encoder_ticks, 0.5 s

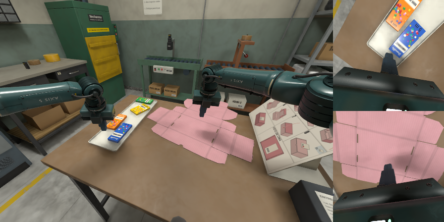R joints 102 15 -110 55 -75 75 -138, 630 -124 114, 15 1 -99, -7 -100 -2, 0. L joints 102 53 -107 95 -96 81 -126, 519 317 94, 16 14 -98, 22 -97 -11, 0. Torso joints 321. Base. Head 5 34. Camera 118 7 468, 83 7 -56, 8 -100 0
3206,2217,791,2676,1190,2907,479,0,3212,2655,835,3133,961,2973,619,0,321,0,0,2048,2100,2434

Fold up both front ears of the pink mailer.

3185,2189,745,2706,1129,2828,332,0,3180,2631,825,3122,927,2939,660,0,321,0,0,2048,2100,2434
